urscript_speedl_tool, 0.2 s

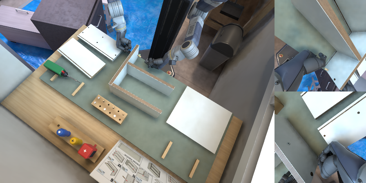R 20 771 533, 74 50 -44, -58 82 -4, 0, tips 21 44 80, 18 47 124, 6 44 75, -10 40 66, -23 39 59. L 112 752 485, -83 26 49, -5 -91 40, 0, tips 46 -75 89, 16 -75 129, 5 -57 108, -13 -64 112, -27 -73 102. Base. Camera 840, 7 93 35, 100 -7 0

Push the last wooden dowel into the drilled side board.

speedl(in_tool([-0.004, -0.001, -0.003, 0.00, 0.00, 0.00]), a=5) # right
rq_move(255) # right
set_thumb([0.000, 0.000, 0.000]) # right
set_index([0.000, 0.000, 0.000]) # right
set_middle([0.000, 0.000, 0.000]) # right
set_ring([0.000, 0.000, 0.000]) # right
set_little([0.000, 0.000, 0.000]) # right
speedl(in_tool([-0.003, 0.004, 0.002, 0.00, 0.00, 0.00]), a=5) # left
rq_move(255) # left
set_thumb([-0.063, 0.064, -0.020]) # left
set_index([0.001, 0.013, 0.000]) # left
set_middle([0.005, -0.003, -0.009]) # left
set_ring([0.002, 0.007, -0.077]) # left
set_little([0.012, 0.030, -0.110]) # left
set_base([0.000, 0.000, 0.00])
